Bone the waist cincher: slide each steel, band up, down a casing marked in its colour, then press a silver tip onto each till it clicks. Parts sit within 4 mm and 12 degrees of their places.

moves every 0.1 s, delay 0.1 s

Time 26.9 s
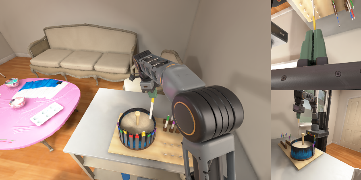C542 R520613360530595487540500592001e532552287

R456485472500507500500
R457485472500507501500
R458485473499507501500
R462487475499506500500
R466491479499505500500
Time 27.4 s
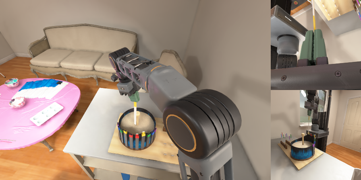C542 R497605345528595483552500585001e526550281

R476497485
R486503491
R494505496
R498504499
hold
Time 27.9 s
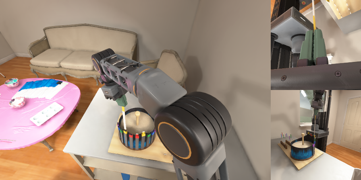C542 R486603338527594482556500583001e522551279

hold
hold
R501503501
R501507501
R501512501
R500518500500501500500
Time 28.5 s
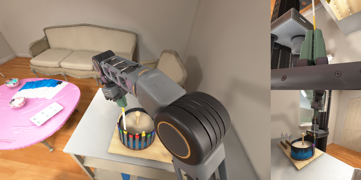C542 R486605338527594482556500583001e522551279

R500527500
R500535500
R500538500
R500539500
R500538500
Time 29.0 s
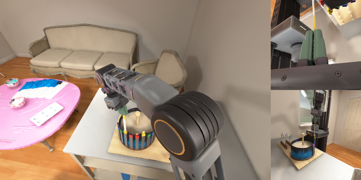C542 R486621338527594481556500583001e521552281

R500538500
R500538500
R500538500
R500537500
R500533500
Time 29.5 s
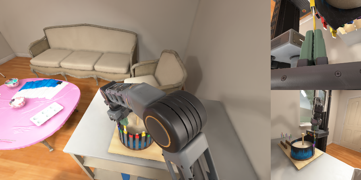C542 R486641338527594481556500583001e517556286

R500524500
R500514500501500500519
R500507500
hold
hold
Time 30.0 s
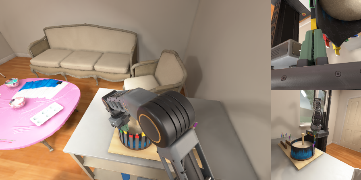C542 R486653338527595482556500583005e514559290

hold
hold
hold
hold
R501490501
R502481501
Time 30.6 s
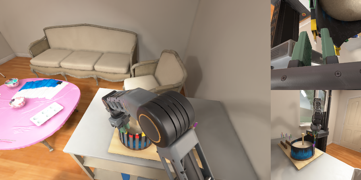C542 R486653338527595482556500583019e514559290

R509478505500499500500
R519481510500497500500
R533487518500495500500
R543494522500494500500
R548501525500493500500
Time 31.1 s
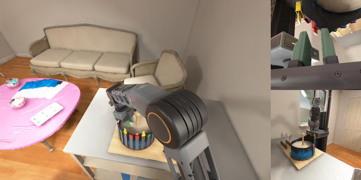C542 R494643343528595483553500585019e520556288

R549504526500492500500
R549506527500492499500
R550506526500492499500
R549506526500491500500
R549506526501491500500
